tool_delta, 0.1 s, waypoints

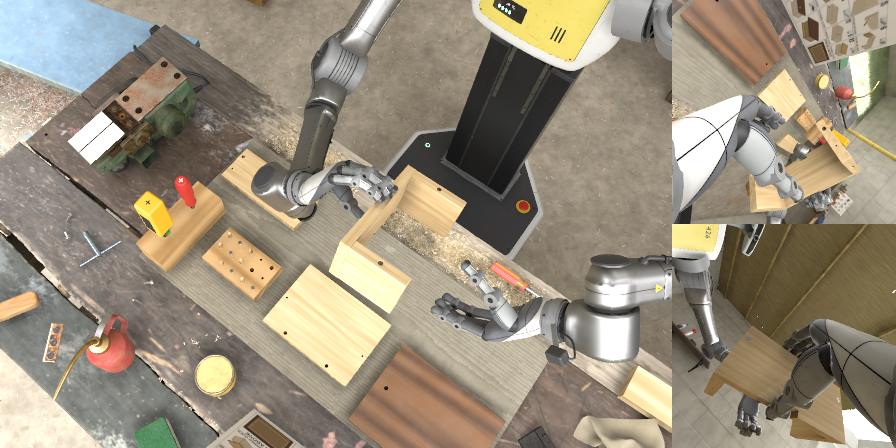R 92 924 435, 79 0 -61, 17 -96 23, 84, tips 10 -3 135, 25 97 136, 6 98 136, -11 98 131. L 205 907 278, -79 0 61, 17 -96 23, 103, tips 9 9 133, 25 -111 135, 7 -111 135, -11 -111 132. Base. Camera 2055, 2 92 40, 100 -2 0

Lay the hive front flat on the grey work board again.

R500501500500499500486t499548497i498475498m500486498r501492500 L500500517501500501501t500500500m500500500r500500500 B500501500
